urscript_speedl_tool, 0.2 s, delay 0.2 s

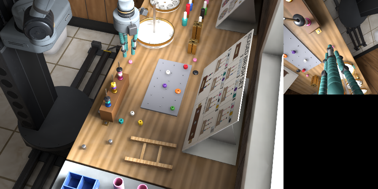R -79 1026 1045, -2 100 -1, -99 -2 13, 26. Base. Camera 1122, -2 78 62, 100 2 0

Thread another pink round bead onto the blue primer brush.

speedl(in_tool([-0.025, -0.005, 0.094, -0.01, -0.01, -0.19]), a=5)
rq_move(202)
set_base([0.000, 0.000, 0.00])
